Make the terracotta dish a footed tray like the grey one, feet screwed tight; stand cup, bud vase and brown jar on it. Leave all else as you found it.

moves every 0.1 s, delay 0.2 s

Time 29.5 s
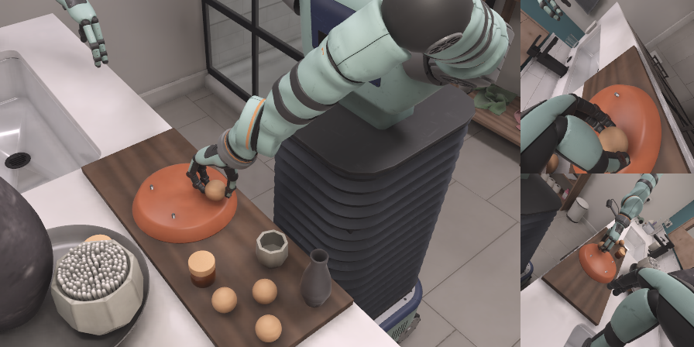C543 R423628474500600500556500417081t513490603i518589604m503590605e447583552 L485661414499600500579500439031t513485604i518442605m503441605e547562382

L502499499500552500500t501474493i499516495e483524496
L502499499500553499500m501509497e482530494
L502499497499548499500t500485497i499510497m501505498
L501499498500538500500t500498500i500502500m500501500
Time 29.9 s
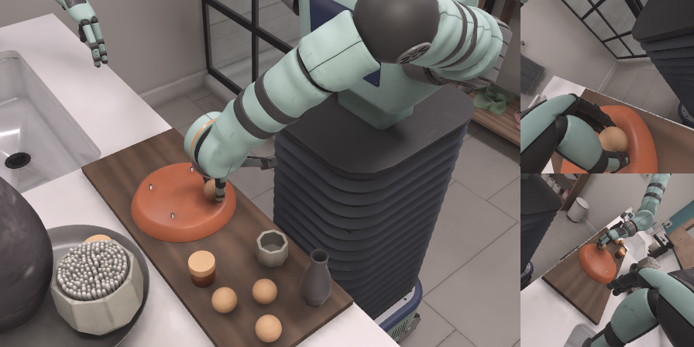C543 R423628473500600500556500417081t513490603i518589604m503590605e447583552 L485661413500600500501500400030t513484604i518442605m503441605e540570382

L501499500500527500500t500501500i500499500m500499500
L501499500500513500500t500502500i500499500m500499500
L501499500500497500500t500502500i500498500m500498500
L501498500500477500500t500502500i500498500m500497500
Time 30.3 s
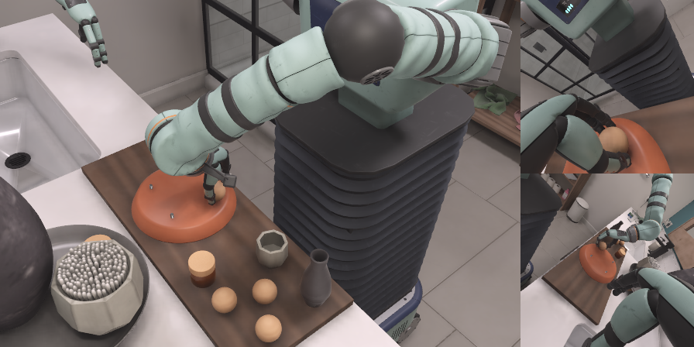C543 R423628474500600500556500417081t513490603i518589604m503590605e447582552 L485661413500600500470500405034t513487605i518440605m503439605e534575385

L501498501500462500500t500506500i500490500m500492500
L502498501500455501500i500490500m500492500
L502498501500453501500t499503500
L500498501500452500500i499498500
